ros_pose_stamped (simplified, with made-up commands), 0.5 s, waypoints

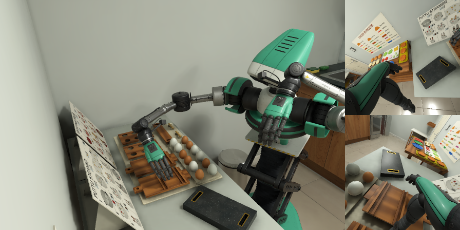R 587 -274 96, -22 13 -97, 42 91 3, 96, tips 15 -29 113, 21 122 113, 4 123 115, -12 123 111, -29 119 90. L 457 125 361, 0 0 -100, -100 0 0, 96, tips 15 12 123, 21 -106 124, 4 -106 125, -13 -107 122, -28 -104 102. Base. Camera 1245 402 829, -66 -61 -44, -66 75 -4
right_pose: {position: {x: 0.5870, y: -0.2742, z: 0.0962}, orientation: {x: -0.213, y: -0.968, z: -0.042, w: 0.122}}
right_gripper: {position: 0.0960}
right_thumb: {thumb_x: 0.0154, thumb_y: -0.0288, thumb_z: 0.1133}
right_index: {index_x: 0.0208, index_y: 0.1223, index_z: 0.1132}
right_middle: {middle_x: 0.0040, middle_y: 0.1231, middle_z: 0.1147}
right_ring: {ring_x: -0.0125, ring_y: 0.1234, ring_z: 0.1108}
right_little: {little_x: -0.0289, little_y: 0.1191, little_z: 0.0903}
left_pose: {position: {x: 0.4572, y: 0.1246, z: 0.3615}, orientation: {x: 0.707, y: -0.707, z: -0.001, w: 0.000}}
left_gripper: {position: 0.0960}
left_thumb: {thumb_x: 0.0151, thumb_y: 0.0120, thumb_z: 0.1231}
left_index: {index_x: 0.0211, index_y: -0.1057, index_z: 0.1242}
left_middle: {middle_x: 0.0040, middle_y: -0.1062, middle_z: 0.1253}
left_ring: {ring_x: -0.0125, ring_y: -0.1069, ring_z: 0.1216}
left_little: {little_x: -0.0281, little_y: -0.1044, little_z: 0.1022}
base: {forward: 0.0000, left: 0.0000, turn_left: 0.000}

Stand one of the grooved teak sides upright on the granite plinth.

right_pose: {position: {x: 0.5884, y: -0.2708, z: 0.0808}, orientation: {x: -0.214, y: -0.968, z: -0.043, w: 0.125}}
right_thumb: {thumb_x: 0.0154, thumb_y: -0.0291, thumb_z: 0.1131}
right_index: {index_x: 0.0208, index_y: 0.1227, index_z: 0.1128}
right_middle: {middle_x: 0.0040, middle_y: 0.1222, middle_z: 0.1142}
right_little: {little_x: -0.0288, little_y: 0.1198, little_z: 0.0896}
left_pose: {position: {x: 0.4563, y: 0.1241, z: 0.3621}, orientation: {x: 0.707, y: -0.707, z: 0.000, w: 0.000}}
